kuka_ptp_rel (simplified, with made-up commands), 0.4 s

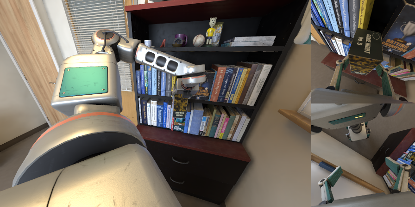R joints 154 -4 -97 57 -89 148 -170, 340 46 1413, 0 0 -100, 0 100 0, 144. L joints -16 129 24 124 -138 102 79, 522 528 1159, 42 63 -65, 83 -56 0, 83. Torso joints 286. Camera 93 81 1404, 44 78 -44, 87 -49 0

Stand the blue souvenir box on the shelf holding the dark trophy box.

R: PTP_REL {A1 -0.02, A2 0.00, A3 -0.03, A4 -0.03, A5 -0.01, A6 0.01, A7 -0.05}
R: GRIP(144.0)
L: PTP_REL {A1 7.68, A2 -2.18, A3 -0.22, A4 -5.62, A5 5.80, A6 -4.26, A7 -14.90}
L: GRIP(79.7)
